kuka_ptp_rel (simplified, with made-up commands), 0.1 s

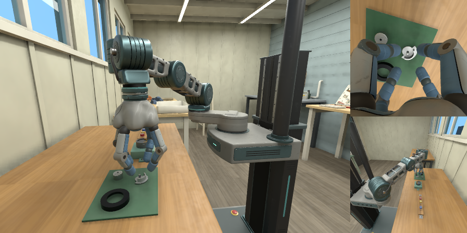R joints 30 -81 63 27 -68 90 -32, 462 336 55, 0 0 -100, -87 49 0, 46, tips 0 -32 158, 33 0 158, 0 33 158, -33 0 158. Torso joints 544. Base. Camera 409 724 250, -10 -97 -20, -99 10 -1

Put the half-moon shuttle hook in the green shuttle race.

GRIP(36.1)
SET_thumb({thumb_x 0.0, thumb_y 2.8, thumb_z -1.0})
SET_index({index_x -3.4, index_y 0.0, index_z -2.0})
SET_middle({middle_x 0.0, middle_y -3.6, middle_z -2.0})
SET_ring({ring_x 3.6, ring_y 0.0, ring_z -2.0})
